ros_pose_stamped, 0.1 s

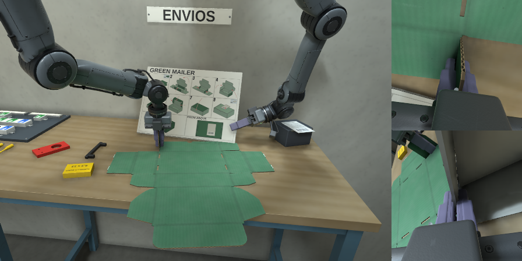R 316 -400 65, 30 87 -39, 75 -47 -46, 7. L 365 -105 20, 12 -6 -99, 36 93 -1, 7. Base. Camera -491 109 435, 85 -36 -38, -38 -92 3
right_pose: {position: {x: 0.3160, y: -0.4003, z: 0.0654}, orientation: {x: -0.783, y: -0.291, z: -0.349, w: 0.425}}
right_gripper: {position: 0.0069}
left_pose: {position: {x: 0.3649, y: -0.1049, z: 0.0197}, orientation: {x: 0.182, y: 0.981, z: -0.018, w: 0.063}}
left_gripper: {position: 0.0074}
base: {forward: 0.0000, left: 0.0000, turn_left: 0.000}

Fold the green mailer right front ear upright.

right_pose: {position: {x: 0.3174, y: -0.4018, z: 0.0595}, orientation: {x: -0.786, y: -0.287, z: -0.349, w: 0.422}}
right_gripper: {position: 0.0003}
left_pose: {position: {x: 0.3658, y: -0.1021, z: 0.0139}, orientation: {x: 0.191, y: 0.981, z: -0.010, w: 0.042}}
left_gripper: {position: 0.0002}
base: {forward: 0.0001, left: -0.0001, turn_left: 0.000}
